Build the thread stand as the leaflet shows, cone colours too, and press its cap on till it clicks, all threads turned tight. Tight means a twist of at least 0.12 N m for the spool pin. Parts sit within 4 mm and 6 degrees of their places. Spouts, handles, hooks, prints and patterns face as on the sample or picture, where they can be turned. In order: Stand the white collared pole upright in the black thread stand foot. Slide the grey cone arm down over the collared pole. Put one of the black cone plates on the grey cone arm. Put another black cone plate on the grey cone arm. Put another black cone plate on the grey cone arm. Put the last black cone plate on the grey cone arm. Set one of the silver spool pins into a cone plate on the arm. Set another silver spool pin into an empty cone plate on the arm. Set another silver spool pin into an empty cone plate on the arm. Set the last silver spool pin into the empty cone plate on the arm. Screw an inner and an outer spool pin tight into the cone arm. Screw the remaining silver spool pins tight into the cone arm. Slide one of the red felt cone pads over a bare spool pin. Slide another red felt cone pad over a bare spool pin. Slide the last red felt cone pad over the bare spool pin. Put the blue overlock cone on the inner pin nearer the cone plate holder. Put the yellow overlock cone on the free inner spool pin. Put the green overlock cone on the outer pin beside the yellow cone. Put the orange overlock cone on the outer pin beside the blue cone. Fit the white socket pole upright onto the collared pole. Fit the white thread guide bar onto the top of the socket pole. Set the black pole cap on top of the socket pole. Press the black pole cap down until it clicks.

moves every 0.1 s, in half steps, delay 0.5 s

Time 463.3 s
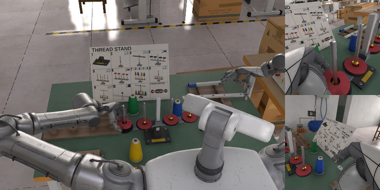C540 R594695493457588478433486573103t509491633i525611635m507611635r489543571e680651412 L475727473547587484468500405036t513486634i516414636m507453578r489457570e388657392

R402538529518464483500t501505500i500496500m500495500 L500498496
R403538527519464484500t501504500i500496500m500496500 L498494496
R402538529521464485500t500504500i500498500m500498500 L485478502
R404542530522466488500t501516499i500492500m500493499r500500498 L467460508
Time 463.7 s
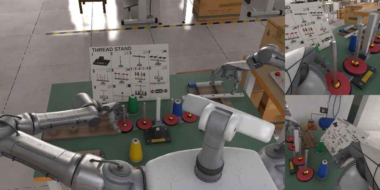C540 R578696499473593477418490557074t511505634i525597636m507595635r489543571e670655430 L475727473547587484468500405046t512491634i516407636m507453580r489457571e388656392

R410544527521468489500t500501500i501499500m500499500r499500500e413524561 L445444506503504499500
R420548523520470491500r500500501e416522552 L427432504506506499500
R440552517518476494500i500502500r500500501 L417426498507510500500
R462556512514484497500 L413426496509512501500
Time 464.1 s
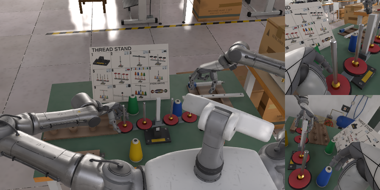C540 R558705506490598485405495531061t512512634i525590636m507590635r489543571e652660449 L473725474547587484468500405047t512492634i516406636m507453580r489457572e388655391

R485552505 L416428495510512499500
R497540501 L419434494508512498500
R503522499 L423448495508512498500
R504508498 L429466496506510499500e500494493
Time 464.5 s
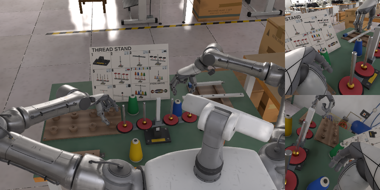C540 R541716512499600497400500509058t513514634i526589636m507588635r489543572e636665460 L458712475547587485464504407047t512492634i516406636m507453580r489457572e387649382

L441480496503508499500
L459488498503506499500
L479496496
R501498498
